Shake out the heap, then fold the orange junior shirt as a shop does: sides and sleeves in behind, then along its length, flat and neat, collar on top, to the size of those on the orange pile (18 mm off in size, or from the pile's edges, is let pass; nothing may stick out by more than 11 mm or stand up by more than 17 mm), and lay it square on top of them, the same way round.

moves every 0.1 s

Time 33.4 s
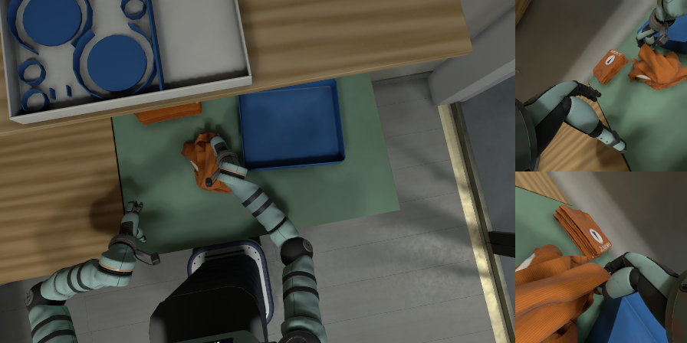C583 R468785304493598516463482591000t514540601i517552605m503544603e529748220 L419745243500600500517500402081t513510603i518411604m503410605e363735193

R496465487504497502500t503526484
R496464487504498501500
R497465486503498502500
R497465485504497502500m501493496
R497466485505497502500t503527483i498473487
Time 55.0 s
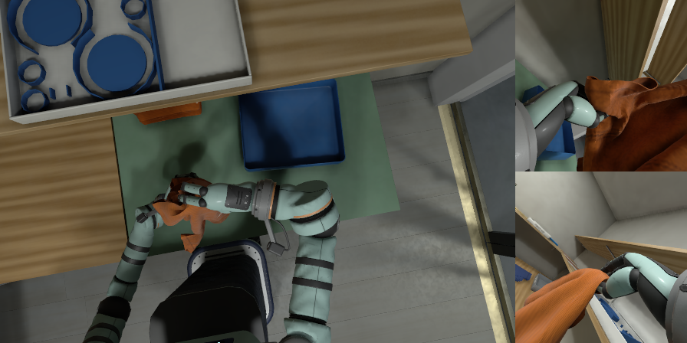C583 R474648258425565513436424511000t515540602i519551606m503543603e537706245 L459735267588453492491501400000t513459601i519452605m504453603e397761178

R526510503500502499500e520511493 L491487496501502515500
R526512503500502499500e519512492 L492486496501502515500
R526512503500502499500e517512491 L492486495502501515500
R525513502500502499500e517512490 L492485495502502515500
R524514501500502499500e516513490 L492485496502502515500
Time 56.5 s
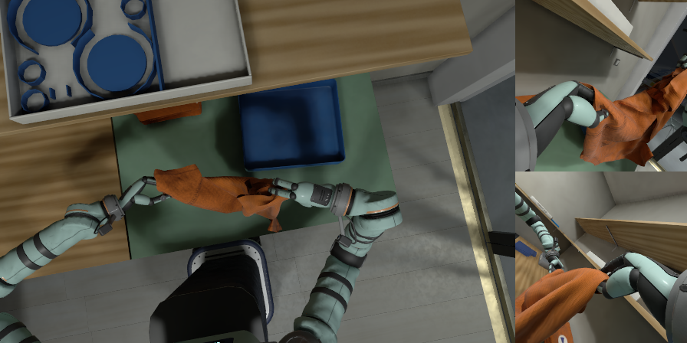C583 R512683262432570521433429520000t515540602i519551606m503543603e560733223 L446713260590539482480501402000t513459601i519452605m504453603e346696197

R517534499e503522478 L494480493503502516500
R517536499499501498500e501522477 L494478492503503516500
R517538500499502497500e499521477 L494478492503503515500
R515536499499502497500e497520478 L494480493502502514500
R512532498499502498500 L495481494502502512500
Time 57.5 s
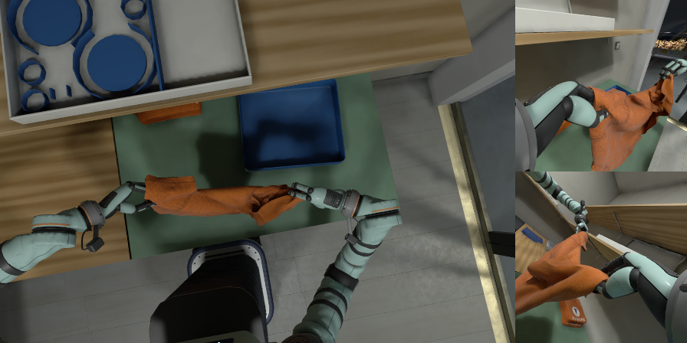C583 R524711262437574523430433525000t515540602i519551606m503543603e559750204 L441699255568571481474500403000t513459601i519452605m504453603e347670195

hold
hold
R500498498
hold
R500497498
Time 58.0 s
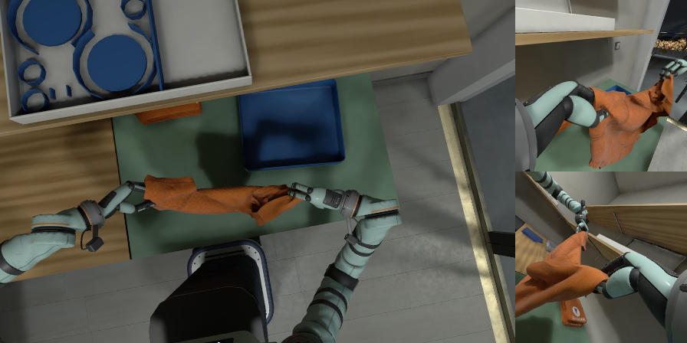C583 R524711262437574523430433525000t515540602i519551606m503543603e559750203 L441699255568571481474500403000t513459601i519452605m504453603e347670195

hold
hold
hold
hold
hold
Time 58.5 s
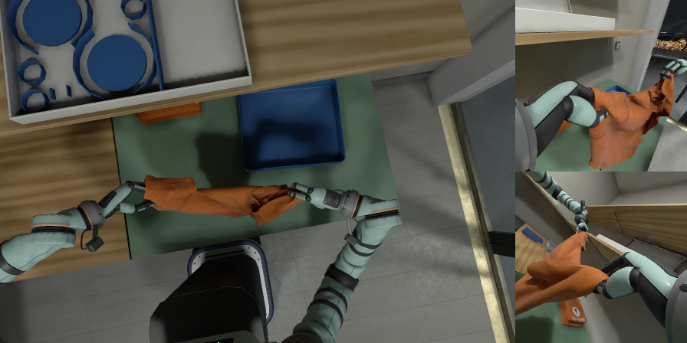C583 R524711262437574523430433525000t515540602i519551606m503543603e559750204 L441699255568571481474500403000t513459601i519452605m504453603e347670195

hold
hold
hold
hold
hold
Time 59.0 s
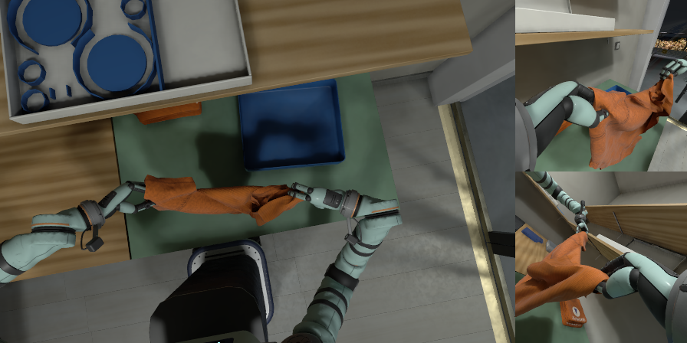C583 R524711262437574523430433525000t515540602i519551606m503543603e559750204 L441699255568571481474500403000t513459601i519452605m504453603e347670195

hold
hold
hold
hold
hold
R499500498i497474487
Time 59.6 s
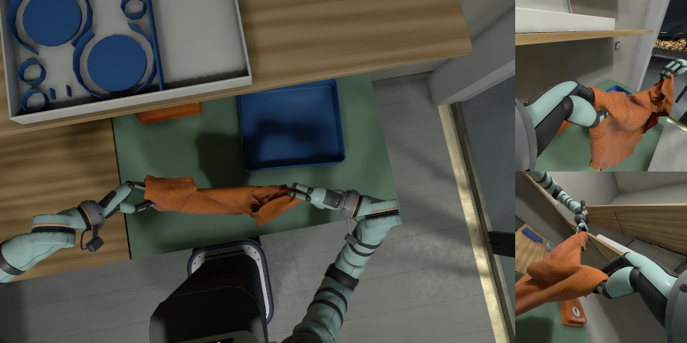C583 R524711262437574523430433525000t515540602i519551606m503543603e559750204 L441699255568571481474500403000t513459601i519452605m504453603e347670195

R498502498t501517491i498481492m501497498
R497503498t499498500i498493497m501505501
R496504498t498490502i498498499m500506502
R495505498t497483502i496505499m500512502
R495506497t499487502i498502500m500507502
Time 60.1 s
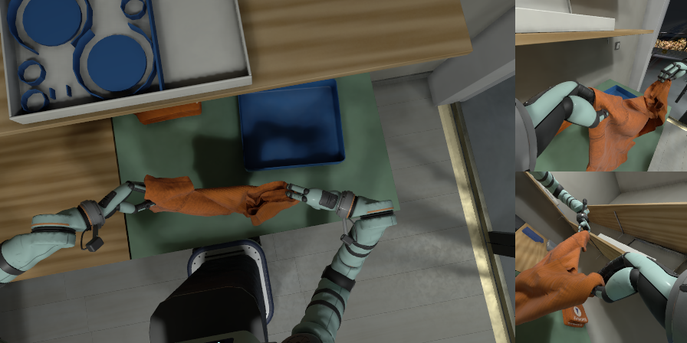C583 R522714262437574523430433525011t513528604i518551605m503552605e557751202 L441699255568571481474500403000t513459601i519452605m504453603e347670195

R495507497t500488501i499507500m500508501e491506498
R494507498t500497500i500503500m500502500
R495506498t500494500i500508500m500506500
R496504498t500499500i500502500m500502499
R497503498t500494500i500507500m500507500
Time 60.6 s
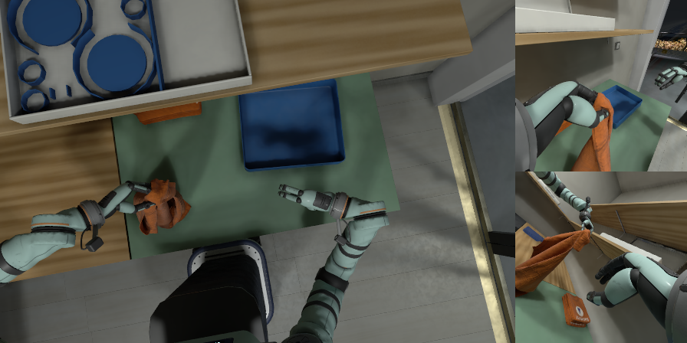C583 R519718261437574523430433525026t512520604i517558605m503558605e554754200 L441699255568571481474500403000t513459601i519452605m504453603e347670195

R498502498t500490500i500510500m500510500
Rt500488500i500512500m500512500
hold
R500499499m500504500
hold
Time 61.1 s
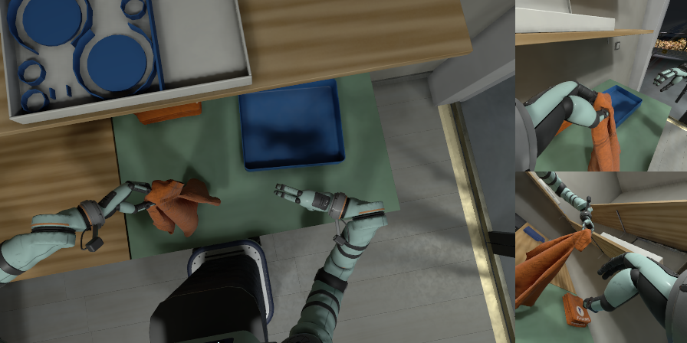C583 R519719261437574523430433525050t512508604i517570605m503571605e553755200 L441699255568571481474500403000t513459601i519452605m504453603e347670195

hold
hold
hold
hold
R501498500499500499500 L500497498501502501500
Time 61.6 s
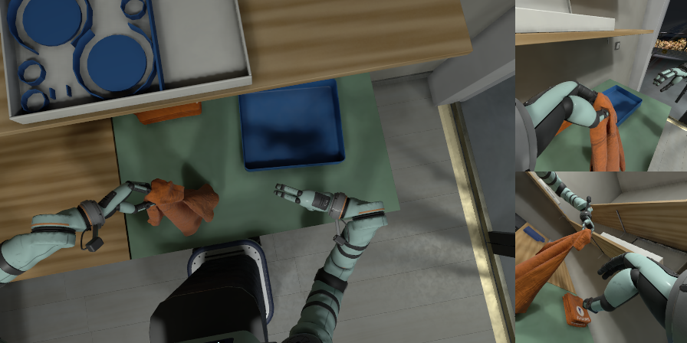C583 R519719261437574523430433525050t512508604i517571605m503571605e553755200 L441699255568571481474500404000t513459601i519452605m504453603e347670195

R502497502497500499500 L499494498503504502500
R502496505496500498500 L499492497505506502500
R502495507495499497500 L499491497506508503500
R502495509494499496500 L498489496506510504500
R502495509493499496500 L498488496507512505500
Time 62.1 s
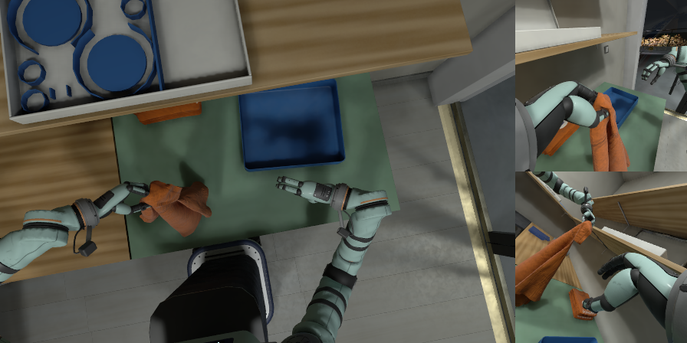C583 R520718265441580514426440530050t512508604i517571605m503571605e558750204 L440695254560577479459507409000t513459601i519452605m504453603e347671195

R501495509493499496500 L499488496508512505500
R500496509493500496500e506487513 L499487496508512505500
R499496509493500496500e504488513 L499488496508512505500
R499497508493499496500 L499489496509512505500
R498497508493499496500 L500489496508512505500
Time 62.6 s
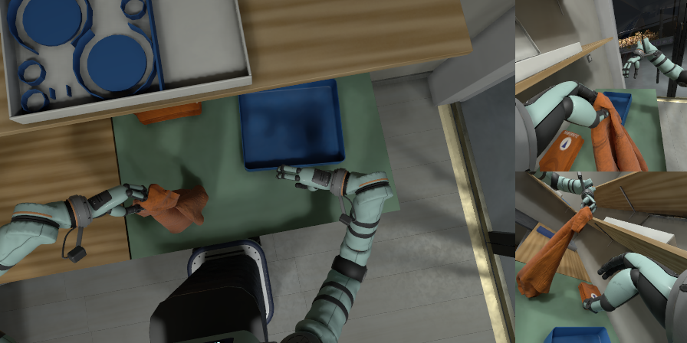C583 R521717270447585502422450536050t512508604i517571605m503571605e563742211 L439690253549585479440515421000t513459601i519452605m504453603e348672197

R497497508493500496500 L500490497508512505500
R496498508493500496500 L501491497508512504500
R496498508493499496500 L501491496508512504500
R495498507494499496500 L500492496508513502500
R494499507495499497500 L500492497508513499500
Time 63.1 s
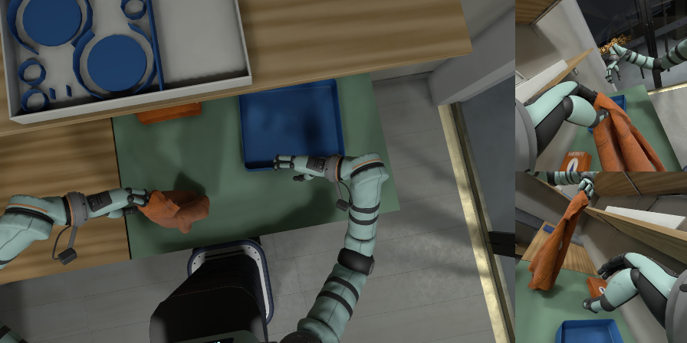C583 R519717275454588488417462542050t512508604i517571605m503571605e566734217 L439685252538591483421522443000t513459601i519452605m504453603e351673201

R493500507495499498500 L501493497508513497500
R491500506494498497500 L500493497507513497500
R490501505495498497500 L501493497507513498500
R489502505495499498500 L501493497508513498500e504507506
R488502505494499498500 L501493496508513497500e504505506
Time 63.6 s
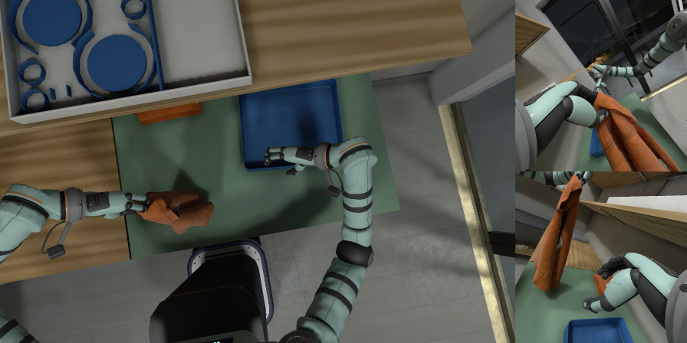C583 R513718279458588477414471543050t512508604i517571605m503571605e564730223 L440682251538591487411533469000t513459601i519452605m504453603e353678204

R487502505495498498500 L501494497508513497500
R486504505495498497500e488494511 L502494497508513498500
R485504505494498497500e486493509 L502493497508513498500e510511511
R484505503495498498500 L502495497507513497500e512517513
R484506503495499498500 L502497497507513497500e514517514
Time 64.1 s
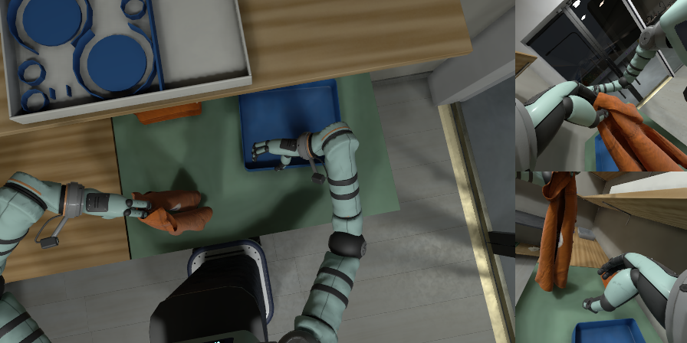C583 R506722282464587466412480542050t512508604i517571605m503571605e558727228 L441680250541591491409540498000t513459601i519452605m504453603e357683209

R485505503495499497500 L502496498507512498500e514516512
R487503502496499498500 L502496498506510499500
R490503501497499499500 L502498497504507499500
R492502500498499499500 L501497497503505499500
hold
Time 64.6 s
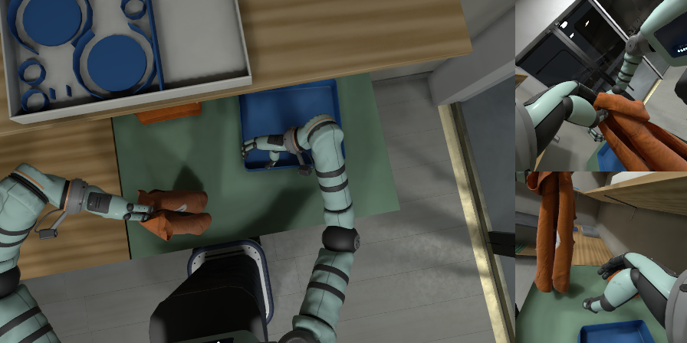C583 R500724283467585459410485541050t512508604i517571605m503571605e554725232 L442679250541591493411542515000t513459601i519453605m504453603e362687213

L500498498501501500500
hold
hold
hold
hold
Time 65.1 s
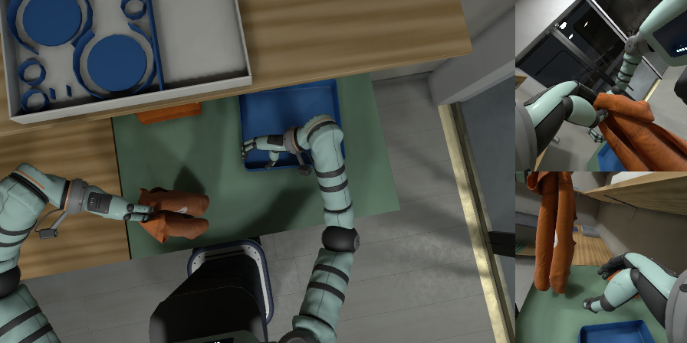C583 R500724283467585459410485541050t512508604i517571605m503571605e554725232 L442679250541591493411542515000t513459601i519453605m504453603e363687213

hold
hold
hold
hold
hold
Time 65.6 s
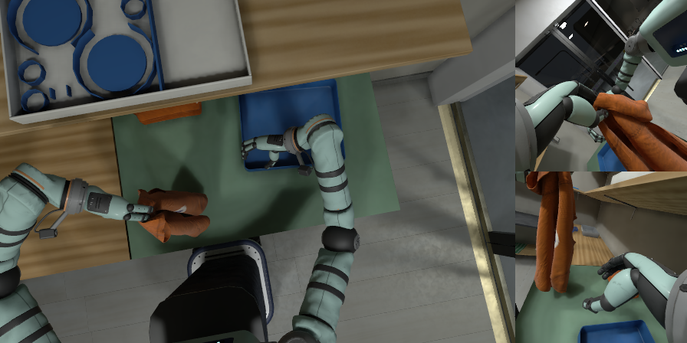C583 R500724283467585459410485541050t512508604i517571605m503571605e554725232 L442679250541591493411542515000t513459601i519453605m504453603e363687213

hold
hold
hold
hold
hold
hold
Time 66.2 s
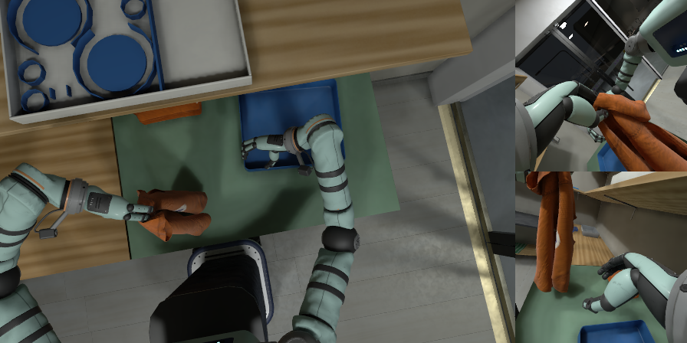C583 R500724283467585459410485541050t512508604i517571605m503571605e554725232 L442679250541591493411542515000t513459601i519453605m504453603e363687213

hold
hold
hold
hold
hold
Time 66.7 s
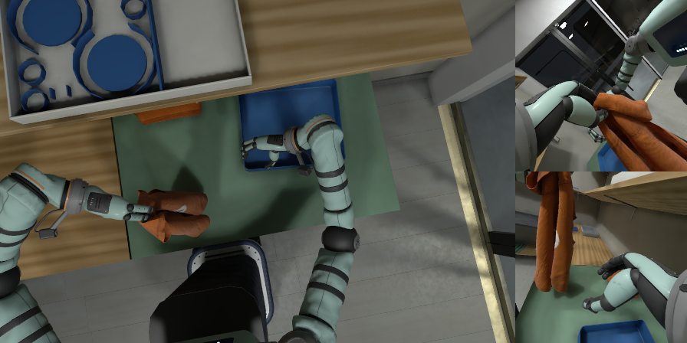C583 R500724283467585459410485541050t512508604i517571605m503571605e554725232 L442679250541591493411542515000t513459601i519453605m504453603e363687213

hold
hold
hold
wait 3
R500498499499502500500 L500498500500498500500
R500499499498503501500 L501497502500495499500
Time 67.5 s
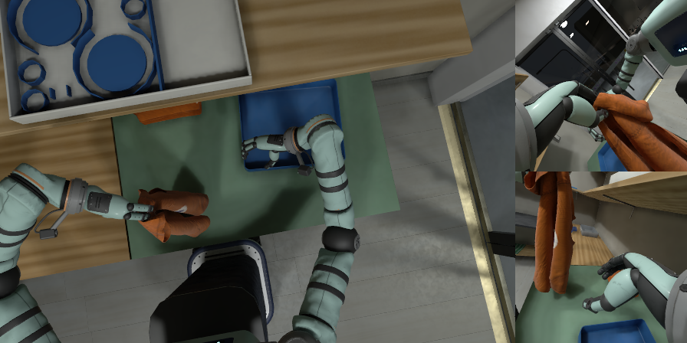C583 R500724284467585459411485543050t512508604i517571605m503571605e554725232 L442679250542591493410542514000t513459601i519453605m504453603e363687213

R501500498497505501500 L502497505501492499500
R502500498496507501500 L503496507501489498500
R503500499495508502500 L504494508500487498500
R503500499494509502500 L504494508500486498500
R503501499494509502500 L504495509501485497500
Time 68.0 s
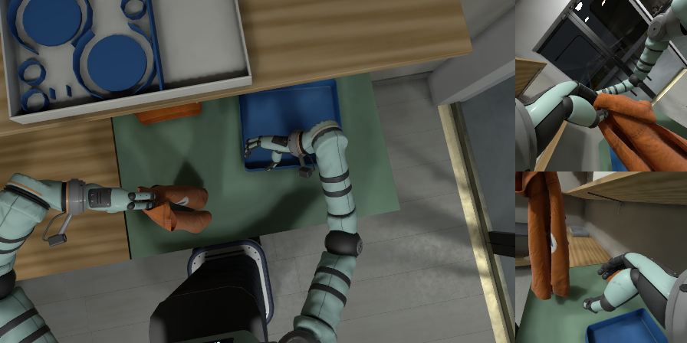C583 R501725283457579457419487557050t512508604i517571605m503571605e556728229 L445677256545589504411545492000t513459601i519453605m504453603e361687212

R503501500494509502500 L504495509501485497500
R502501500493509502500 L503494509501485498500i497523488
R502501499493509502500 L503494509501485498500
R502502499494510502500e501508494 L503494508501485497500
R502501499494510502500 L503495508500485497500
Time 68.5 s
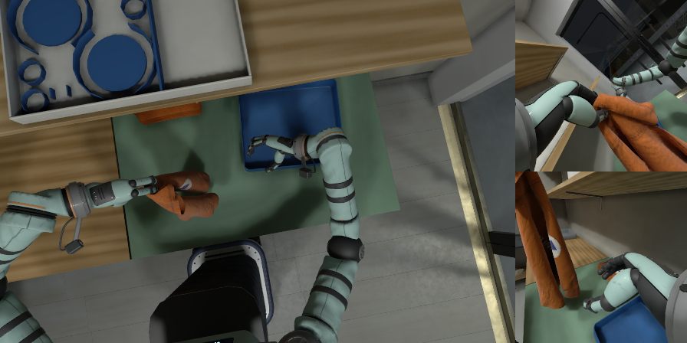C583 R502726284446572456431493572050t512508604i517571605m503571605e558731225 L447674262546587518419549468000t513459601i518452605m504454603e358684210

R501501499495509502500 L503495508501485498500
R501502499496509503500 L503495508502485499500
R501502499497510504500 L502494508502485499500
R501502499497510504500 L502494507501485498500
R501502499496510503500 L503495507501485498500
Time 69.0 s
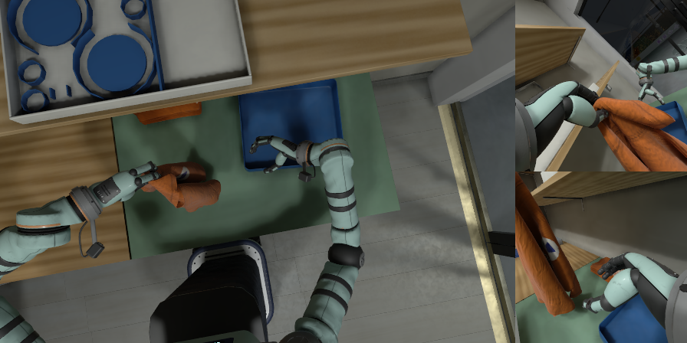C583 R503728284434565462446495584050t512508604i517571605m503571605e560736220 L448672268541585533433552447000t513459601i518452605m504454603e357678208

R500503499496509503500 L503495507502485499500
R500503500497509504500e496512492 L502495507502485499500
R500503500497510504500 L502495507502485499500
R499503500497510503500 L502495508501485499500
R499503501497509503500 L502494507501485498500
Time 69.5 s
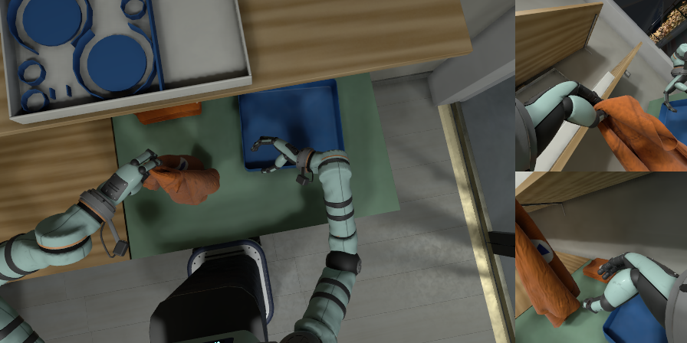C583 R502730285424558471463498593050t512508604i517571605m503571605e559742215 L450670274532583545452555432000t513459601i518452605m504454603e360672209

R500503500497509503500 L501495506502486498500
R500502500497508503500 L501495504502488499500
R499501500498505502500 L500496503501491500500
R499500499499503502500 L500497502501494500500
R499499499500502501500
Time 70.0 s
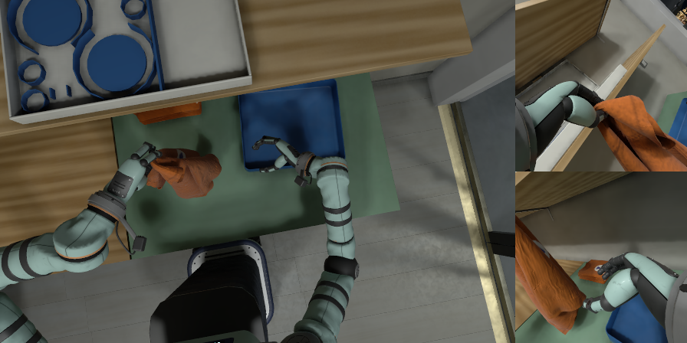C583 R502731286418553477473500596050t512508604i517571605m503571605e559745211 L450669277524582552465558426000t513459601i518452605m504454603e364669212

R499499499500501500500 L499499498500499500500
L499498498
R499498498
R499498498
hold
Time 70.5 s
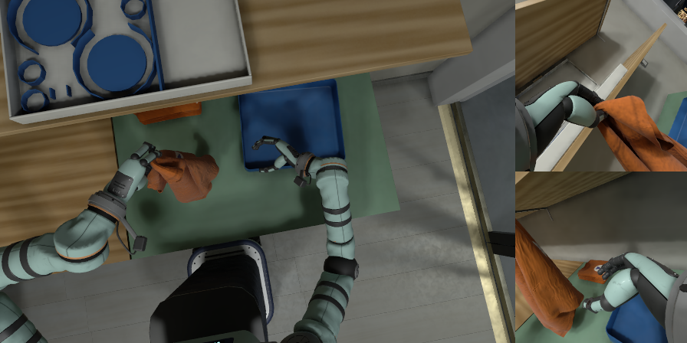C583 R502732286418553478474500597050t512508604i517571605m503571605e559745211 L450669277524582552465557426000t513459601i518452605m504454603e364669212

hold
B496500500
B484500500
B468500500
B456500500
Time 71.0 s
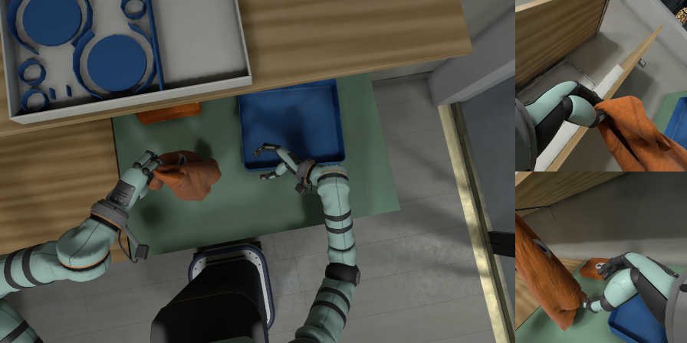C583 R503733279418553477474501597050t512508604i517571605m503571605e560746203 L451670270524582551466557425000t513459601i518452605m504454603e365669205

B451500500
B453500501
B461500501
B475500500
hold
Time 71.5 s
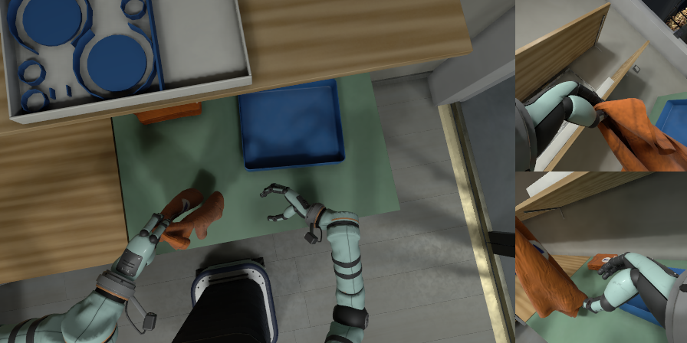C583 R508730254418553478474499597050t512508604i517571605m503571605e563745182 L456668244524581553465558426000t513459601i518452605m504454603e369669183

hold
hold
hold
hold
hold
